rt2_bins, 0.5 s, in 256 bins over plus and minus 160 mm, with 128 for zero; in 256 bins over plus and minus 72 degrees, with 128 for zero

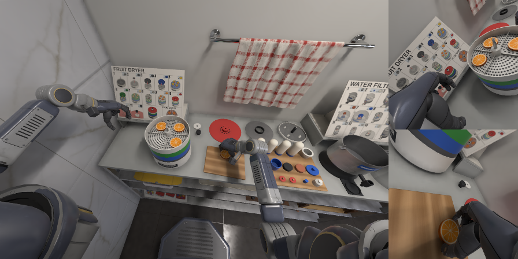R 508 -137 827, 6 -4 -100, 72 70 1, 38, tips 15 10 125, 15 82 126, 6 43 74, -10 40 66, -22 39 59. L 498 382 1052, 0 0 -100, -90 44 0, 69, tips 15 -5 124, 24 -88 125, 6 -89 125, -10 -40 66, -21 -39 59. Base. Head 5 50. Camera 109 8 1500, 64 6 -77, 9 -100 0

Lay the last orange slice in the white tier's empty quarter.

0 128 128 128 128 128 128 204 128 138 128 128 119 128 128 128 124 128 128 124 128 128 125 128 128 128 128 128 128 73 128 128 128 128 128 128 128 128 128 128 128 128 128 128 128 128 128 128 128 128
